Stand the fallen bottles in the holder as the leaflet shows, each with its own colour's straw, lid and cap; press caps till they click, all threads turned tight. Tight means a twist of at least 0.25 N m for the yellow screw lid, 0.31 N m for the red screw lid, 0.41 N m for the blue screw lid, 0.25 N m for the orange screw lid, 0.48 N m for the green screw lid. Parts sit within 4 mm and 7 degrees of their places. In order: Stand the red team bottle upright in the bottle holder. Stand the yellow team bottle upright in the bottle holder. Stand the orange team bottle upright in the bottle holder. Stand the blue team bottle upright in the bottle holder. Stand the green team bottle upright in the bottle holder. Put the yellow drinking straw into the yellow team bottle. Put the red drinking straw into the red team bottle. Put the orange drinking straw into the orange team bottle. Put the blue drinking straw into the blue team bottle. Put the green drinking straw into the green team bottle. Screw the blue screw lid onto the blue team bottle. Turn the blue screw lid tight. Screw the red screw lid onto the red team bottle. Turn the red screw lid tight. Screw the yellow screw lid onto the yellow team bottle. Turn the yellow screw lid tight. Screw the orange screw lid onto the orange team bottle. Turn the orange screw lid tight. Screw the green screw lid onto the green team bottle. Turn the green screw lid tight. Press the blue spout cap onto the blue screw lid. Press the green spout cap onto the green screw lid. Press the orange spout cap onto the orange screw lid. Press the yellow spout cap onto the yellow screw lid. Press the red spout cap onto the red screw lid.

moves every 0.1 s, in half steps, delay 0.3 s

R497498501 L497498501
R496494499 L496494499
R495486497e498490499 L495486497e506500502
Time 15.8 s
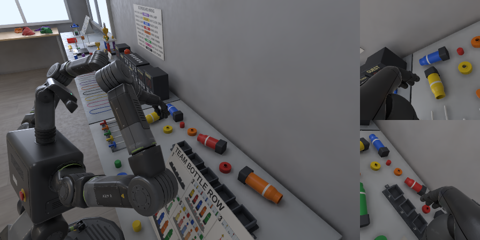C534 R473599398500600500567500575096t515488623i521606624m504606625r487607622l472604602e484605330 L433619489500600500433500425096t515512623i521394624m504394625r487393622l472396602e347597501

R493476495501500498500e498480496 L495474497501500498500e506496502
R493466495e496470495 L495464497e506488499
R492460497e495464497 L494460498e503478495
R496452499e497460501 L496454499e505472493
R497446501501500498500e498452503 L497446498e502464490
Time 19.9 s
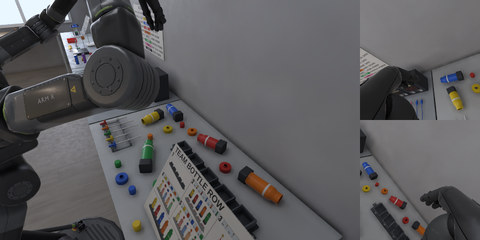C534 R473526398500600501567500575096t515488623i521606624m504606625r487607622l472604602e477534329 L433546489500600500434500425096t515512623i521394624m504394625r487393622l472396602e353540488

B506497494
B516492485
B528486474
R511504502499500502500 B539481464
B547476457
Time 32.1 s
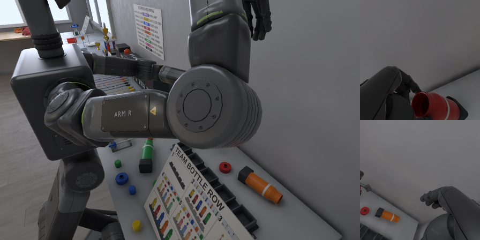C534 R531526370500600500588500547096t515488623i521606624m504606625r487607622l472604602e511533305 L545631449500600500421500439024t515481624i515430625m506455563r490457556l478458551e460583482

L418506428499530502500e488514509
L424512434499526502500e491518504
L437520445499522502500e493518501
L455532462499518502500e492524498
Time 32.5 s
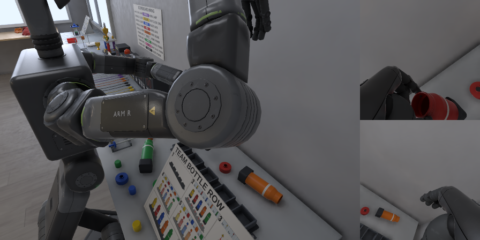C534 R531526370500600500588500547096t515488623i521606624m504606625r487607622l472604602e511533305 L530626436500600500410500456024t515481624i515430625m506455563r490457556l478458551e457583487

L473532479500512500500e494518499
L487520491
hold
hold
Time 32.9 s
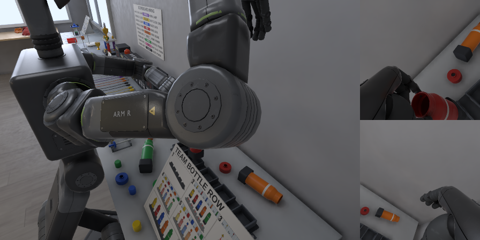C534 R531526370500600500588500547096t515488623i521606624m504606625r487607622l472604602e511533305 L518631425500600500404499470024t515481624i515430625m506455563r490457556l478458551e455586488

L497498501499500502500
hold
hold
L497498501506500501500
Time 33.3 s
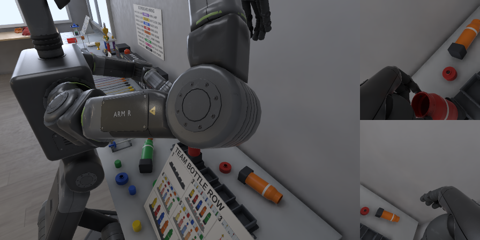C534 R531526370500600500588500547096t515488623i521606624m504606625r487607622l472604602e512534305 L517633424500600500404500473024t515481624i515430625m506455563r490457556l478458551e455588488

L498502499512502502500
L499514497512502502500
L498528499
L497534501
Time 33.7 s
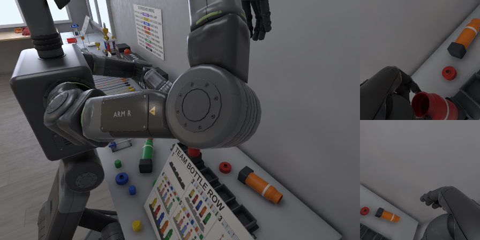C534 R531526370500600500588500547096t515488623i521606624m504606625r487607622l472604602e511534305 L517634424499600501404499473024t515481624i515430625m506455563r490457556l478458551e455587487

L495532502
L496526503
L497522501
L497518501
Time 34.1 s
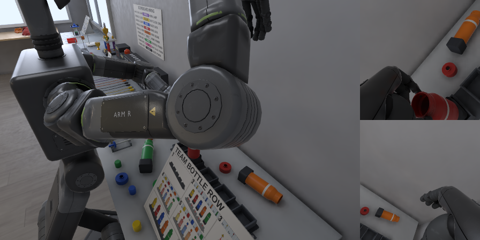C534 R531526370500600500588500547096t515488623i521606624m504606625r487607622l472604602e512534305 L517638424497600506404499473024t515481624i515430625m506455563r490457556l478458551e456589485

L497514501
hold
L497502501
hold
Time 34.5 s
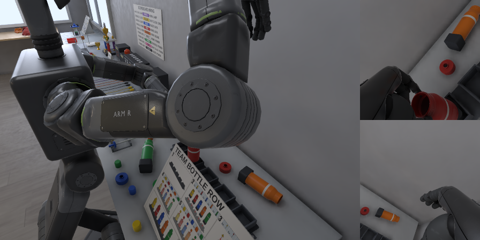C534 R531526370500600500588500547096t515488623i521606624m504606625r487607622l472604602e512534305 L517644424497600506404499473024t515481624i515430625m506455563r490457556l478458551e455592484

hold
hold
Lt501488498i502512498
L497498501500498500500t499500500i500501500
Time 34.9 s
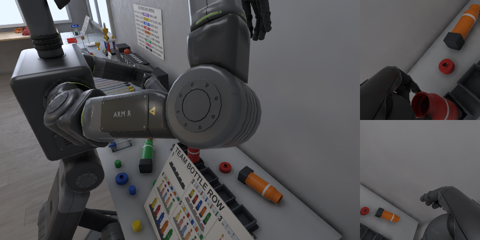C534 R531526370500600500588500547096t515488623i521606624m504606625r487607622l472604602e511534305 L517645424498600506404499473024t515481624i515430625m506455563r490457556l478458551e455592484

Lt500501500i500499500
Lt500501500i500499500
Lt500501500i500498500
Lt500502500i500498500
Lt501503500i500497500
hold
L494480506500502500500t500504500i500494500m500501504r500501504l500501503e503484506
L487450516501504503500t500508500i500489500m500502507e503466520
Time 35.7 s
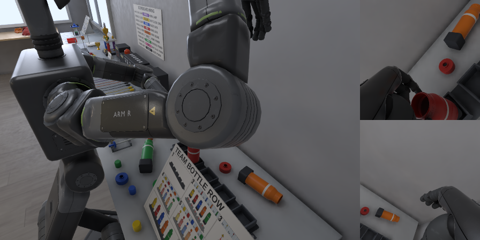C534 R531526370500600500588500547096t515488623i521606624m504606625r487607622l472604602e512534305 L517645424497600506404499473029t514485625i514427625m506455563r490457556l478458551e455593484

L468440542503510511500i500489500m500502507r500502507l501502506
L444460574505516521500t500504500m500500506l501501503
L425492600508524527500m500499504r500499503
L418512610508530532500m500499503r500500502l500500502e424472586
